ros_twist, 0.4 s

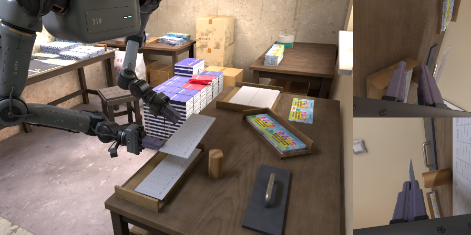R 309 -54 126, 97 22 -5, -5 -1 -100, 1. L 195 189 101, 85 13 -52, 51 7 86, 22. Base. Camera 856 -668 619, -55 72 -43, 80 60 -3

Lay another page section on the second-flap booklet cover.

right_twist: {linear: {x: -0.063, y: 0.164, z: -0.013}, angular: {x: -0.02, y: 0.16, z: -0.09}}
right_gripper: {position: 0.000}
left_twist: {linear: {x: 0.000, y: 0.000, z: 0.000}, angular: {x: 0.00, y: 0.00, z: 0.00}}
left_gripper: {position: 0.022}
cmd_vel: {linear: {x: 0.000, y: 0.000}, angular: {z: 0.000}}
